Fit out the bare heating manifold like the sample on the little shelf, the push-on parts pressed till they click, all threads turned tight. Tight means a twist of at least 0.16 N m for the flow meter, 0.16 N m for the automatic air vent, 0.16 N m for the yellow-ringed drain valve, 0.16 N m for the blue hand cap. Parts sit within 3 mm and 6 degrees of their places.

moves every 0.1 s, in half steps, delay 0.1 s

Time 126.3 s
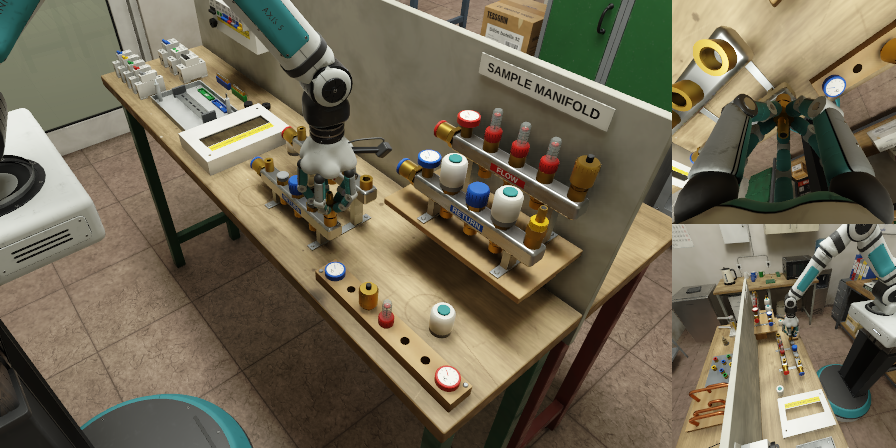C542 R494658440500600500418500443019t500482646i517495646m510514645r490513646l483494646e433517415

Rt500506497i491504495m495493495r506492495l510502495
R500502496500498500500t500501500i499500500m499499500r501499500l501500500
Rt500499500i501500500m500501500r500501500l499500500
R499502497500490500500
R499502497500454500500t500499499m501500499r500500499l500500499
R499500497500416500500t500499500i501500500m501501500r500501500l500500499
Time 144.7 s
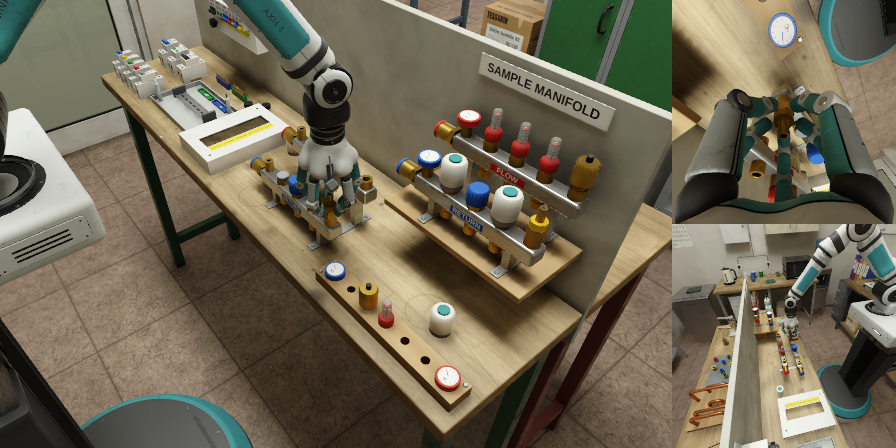C542 R494658440500600500429500570033t500475646i524492646m514520646r486520646l476493647e433518415

R499498497500392500500
R499498497500392500500
R499498497501420498500
R498498499501462498500
hold
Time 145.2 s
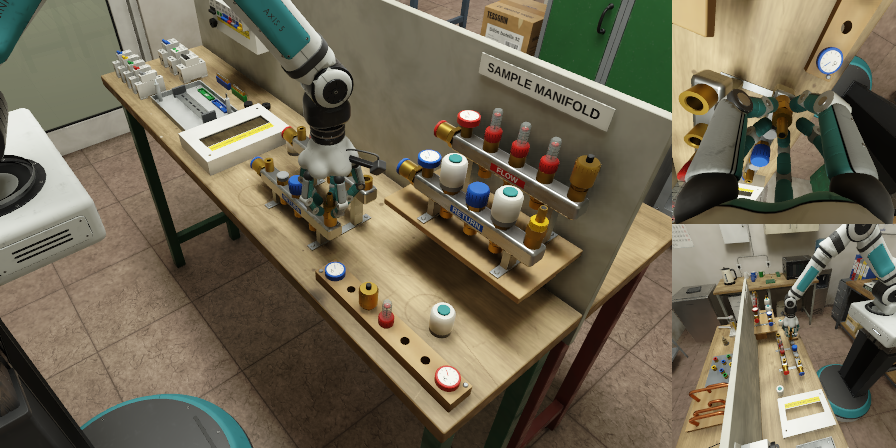C542 R494658440500600500401500486033t500475646i524492646m514520646r486520646l476493647e433517414

hold
Ri501500500
Rt500503500i498501500m498498500r502498500l504501500
R499498497500502500500t500507500i494502500m496495500r504495500l505501500
Rt500509500i491503500m498497500r503497500
R499498497500502500500t500504500i496501500m498496500r503496500l505501500
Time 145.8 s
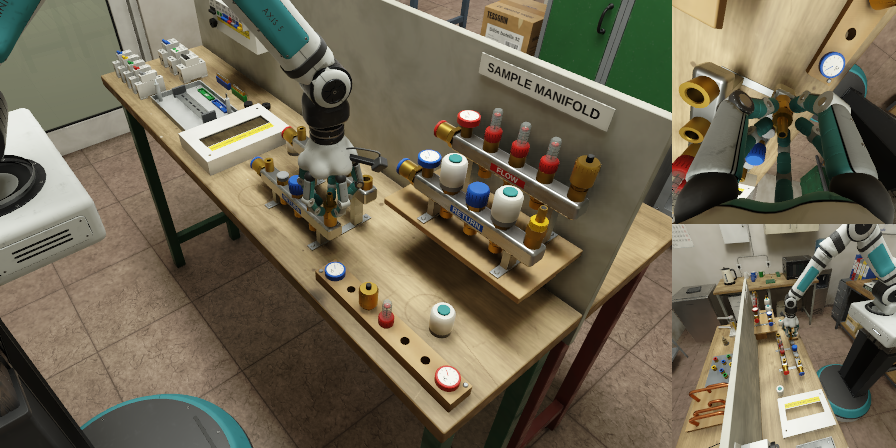C542 R494658440500600500402500482028t500478646i522493646m513518646r487518646l479493647e433517415

R499500497500502500500t500499500i496501500m498496500r503496500l501500500
R499500497500510500500i497501501r500499500
R499500497500544500500t500507497i494502497m496495497r504494496l509503496
R499500497500580500500t500517492i481506488m488485488r512483487l522507487
R501500498500598500500t500524486i472510477m482477478r518474478l532510477
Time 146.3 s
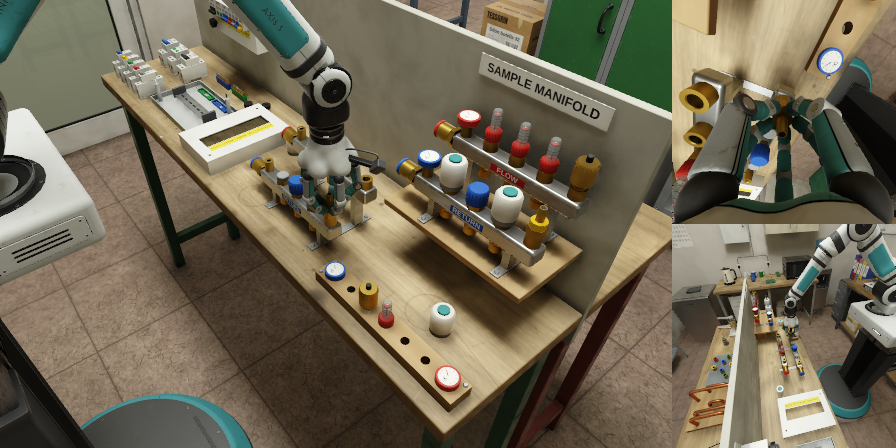C542 R494658440500600500400500496021t500481646i516494647m511514647r489516647l480494647e433517415

R499498497500602500500t500524484i470510476m481475476r519472475l534509474
R499498497500604500500t500524484i470510475m480474475r520471474l535508473
R501496498500604500500i470510476m480475475
R501496498500604500500l535507474
R501496498500604500500
